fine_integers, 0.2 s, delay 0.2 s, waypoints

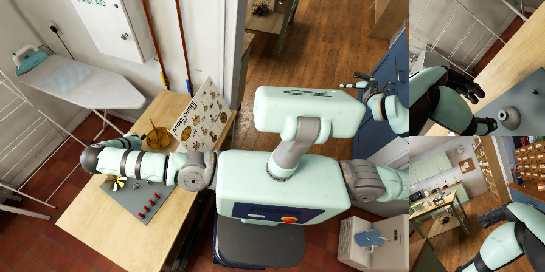R 436 -324 1301, 71 60 -37, 65 -76 3, 81, tips 13 -10 103, 18 89 104, 3 90 105. L 216 665 948, -10 4 -99, -24 -97 -2, 32, tips 13 -17 105, 20 -61 106, 5 -62 105. Base. Camera -234 143 1871, 54 11 -83, 11 -99 -6
43614,-32381,130108,-21802,-8313,-14975,8060,1260,-1033,10330,1784,8897,10428,338,8962,10529,21612,66536,94750,-30857,3800,1639,3171,1291,-1717,10476,1971,-6124,10550,516,-6173,10518,0,0,0

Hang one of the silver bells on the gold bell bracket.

43596,-32333,130147,-21809,-8331,-14990,8060,1258,-1031,10331,1784,8896,10429,337,8961,10529,21041,66906,92498,-30992,3837,2134,3185,1427,-1647,10474,1969,-6127,10548,491,-6113,10515,-6,2,5
